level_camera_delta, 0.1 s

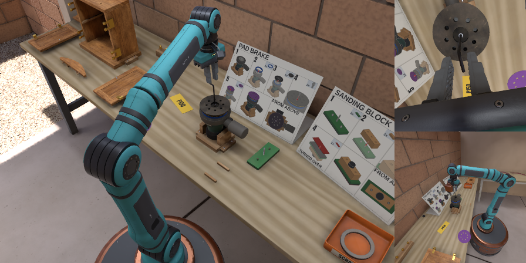R 14 770 1029, 7 100 -7, -77 1 -64, 20. Base. Camera 1084, -4 71 70, 100 5 0

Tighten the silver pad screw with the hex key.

R501505501501501502500 B500500500
